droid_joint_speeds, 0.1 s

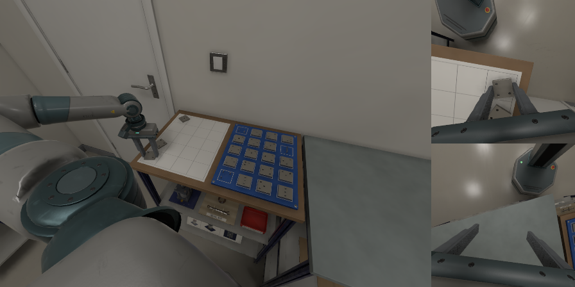R joints -31 135 29 113 123 -68 40, 519 -343 251, 0 0 -100, 0 100 0, 128. L joints 84 112 -102 121 -98 73 -127, 267 628 14, 1 0 -100, -68 73 0, 49. Torso joints 730. Base. Head 44 44. Camera 112 58 579, 52 49 -70, 69 -72 0

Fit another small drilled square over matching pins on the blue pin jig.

[0.00, -0.01, 0.00, 0.00, 0.00, 0.00, 0.00, 0.00, 0.01, 0.05, 0.22, 0.08, 0.10, 0.20, 0.01, 0.69, 0.000, 0.000, 0.000, 0.00, 0.00, 0.00]
